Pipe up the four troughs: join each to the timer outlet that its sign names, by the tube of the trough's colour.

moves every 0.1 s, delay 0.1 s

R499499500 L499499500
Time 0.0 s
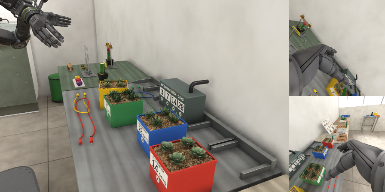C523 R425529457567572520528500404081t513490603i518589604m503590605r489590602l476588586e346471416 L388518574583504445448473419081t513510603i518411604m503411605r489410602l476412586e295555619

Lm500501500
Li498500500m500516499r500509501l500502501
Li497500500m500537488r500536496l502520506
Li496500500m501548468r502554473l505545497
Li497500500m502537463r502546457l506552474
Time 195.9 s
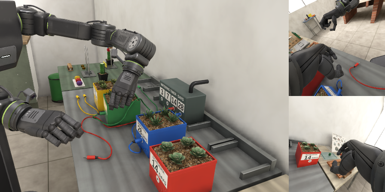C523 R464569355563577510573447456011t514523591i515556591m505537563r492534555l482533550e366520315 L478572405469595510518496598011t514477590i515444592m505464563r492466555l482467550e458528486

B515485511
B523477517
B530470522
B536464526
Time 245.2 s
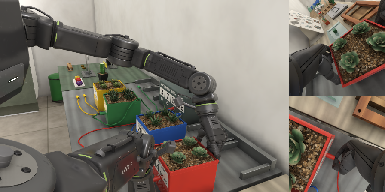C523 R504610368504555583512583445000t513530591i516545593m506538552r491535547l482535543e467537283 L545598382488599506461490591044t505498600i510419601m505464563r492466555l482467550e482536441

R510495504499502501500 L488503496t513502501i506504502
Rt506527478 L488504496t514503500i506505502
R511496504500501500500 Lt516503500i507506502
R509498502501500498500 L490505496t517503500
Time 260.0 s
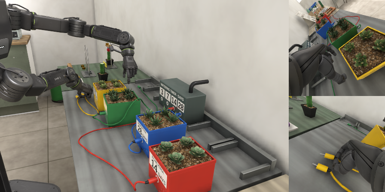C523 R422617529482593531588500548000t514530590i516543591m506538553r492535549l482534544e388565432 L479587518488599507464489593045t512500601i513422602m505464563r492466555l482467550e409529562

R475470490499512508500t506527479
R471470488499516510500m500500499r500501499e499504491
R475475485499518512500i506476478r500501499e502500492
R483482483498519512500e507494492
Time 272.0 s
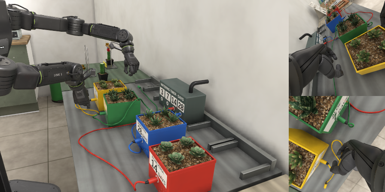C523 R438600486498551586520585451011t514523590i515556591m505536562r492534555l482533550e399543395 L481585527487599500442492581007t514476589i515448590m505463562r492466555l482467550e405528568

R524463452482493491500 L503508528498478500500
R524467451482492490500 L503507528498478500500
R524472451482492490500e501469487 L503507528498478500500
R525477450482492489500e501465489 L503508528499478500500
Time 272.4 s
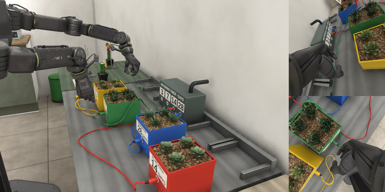C523 R447588470497568574533570437011t514523590i515556591m505536562r492534555l482533550e401530389 L483588537487599494423494563012t514478590i514443591m505463563r492466555l482467550e401529573

R525481450482492489500e499465489 L503508528499478499500
R525483450482492488500e496469487 L504507528498477499500
R524484450483492487500e495477487 L504507528498477499500e494498506
R524485450484492487500e492483485 L503507528498478499500
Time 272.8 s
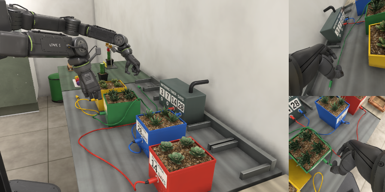C523 R456581452501582557548550428011t514523590i515556591m505536562r492534555l482533550e400518384 L485591547490599489409495540013t514478590i514443591m505463563r492466555l482467550e397529577

R524485450484492486500e492485486 L503506527499478499500
R524485451484492486500 L503508527499478499500
R523486451485492486500 L503508527499478498500
R521486454486492486500 L504507528498478498500
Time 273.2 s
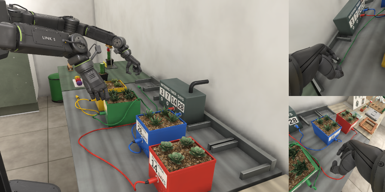C523 R465576434510590541562527426011t514523590i515556591m505536562r492534555l482533550e397513378 L486594557494599484401496514013t514478590i514443591m505463563r492466555l482467550e395528579

R519488458488492487500 L503507528498478498500
R515490466490494489500 L503507528499478498500
R511493474493496492500 L503508527499478498500
R506495485496498495500 L503508527499477498500
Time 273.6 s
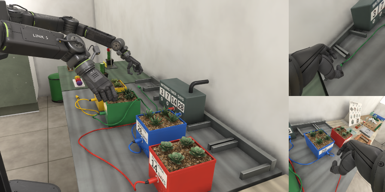C523 R473572419521593529571505430011t514523590i515556591m505536562r492534555l482533550e393511372 L488597567500598481401498487013t514478590i514443591m505463563r492466555l482467550e394529580

R502498493 L503510527499478498500
L503513522500480499500
L503516517500484499500
L503517508500489499500e510507488
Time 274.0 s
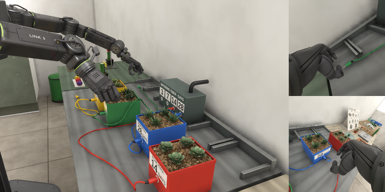C523 R476571415525593526573500431011t514523590i515556591m505536562r492534555l482533550e392511371 L489601576507598481408499462013t514478590i514443591m505463563r492466555l482467550e394530579

L502515501
L501510498
hold
hold
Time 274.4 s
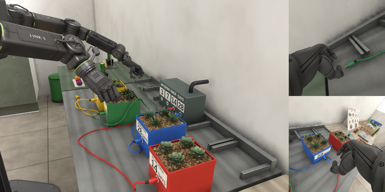C523 R476571415525593526573500431011t514523590i515556591m505536562r492534555l482533550e392511371 L491607578510598481412500453013t514478590i514443591m505463563r492466555l482467550e397532576

hold
L498499499
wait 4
L498498499
hold
hold
hold
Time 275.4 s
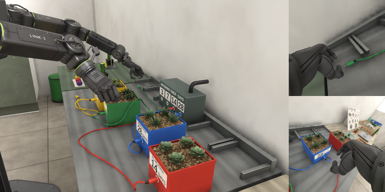C523 R475571416525593526573500431011t514523590i515556591m505536562r492534555l482533550e392511371 L491607578510598482412500453013t514478590i514443591m505463563r492466555l482467550e397533576

L501505493500501500500
L503513487500502500500
L505520483500503500500
L505522483
L504520486
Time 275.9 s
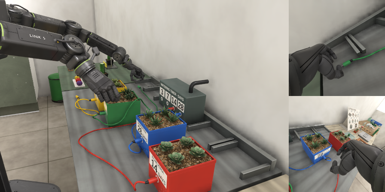C523 R475571416525593526573500431011t514523590i515556591m505536562r492534555l482533550e392511371 L492611575509598481411500455013t514478590i514443591m505463563r492466555l482467550e399535573

L502517490
L500512494
L499507497
hold
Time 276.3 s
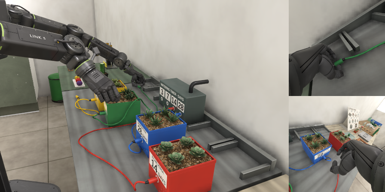C523 R476571415525593526573500431011t514523590i515556591m505536562r492534555l482533550e392511371 L494618572509598481410500456013t514478590i514443591m505463563r492466555l482467550e402540568

hold
hold
Lt500498500i500503500
Lt500495500i500505500
hold
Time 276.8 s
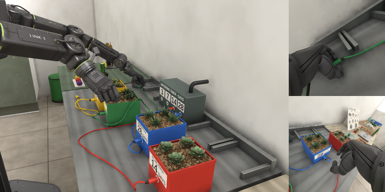C523 R475571415525593526573500431011t514523590i515556591m505536562r492534555l482533550e392511371 L494619571509598481410500456011t514478590i514444592m505463563r492466555l482467550e402540567

Li500505500
Li500505500
Lt500499500i500505500
Lt500498500i500505500
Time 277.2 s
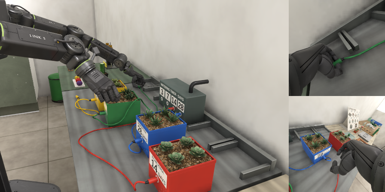C523 R475571415525593526573500431011t514523590i515556591m505536562r492534555l482533550e392511371 L494619571509598481410500456004t514473590i515450592m505463563r492466555l482467550e402540567

Lt500497500i500500499
Lt501498499i501503498m500500499l500500499
Lt501495497i501507496m500500497r500500498l500500498
Lt501492495i502510494l501500498
